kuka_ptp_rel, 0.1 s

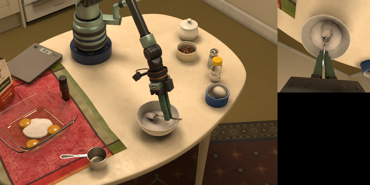R joints -41 38 96 21 -27, 414 358 77, 31 27 -91, -90 40 -19, 6. Camera 1506 404 1190, -73 -10 -68, -13 99 -1

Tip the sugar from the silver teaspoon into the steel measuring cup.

PTP_REL {A1 -0.30, A2 0.21, A3 -1.45, A4 3.00, A5 -3.49}
GRIP(0.4)
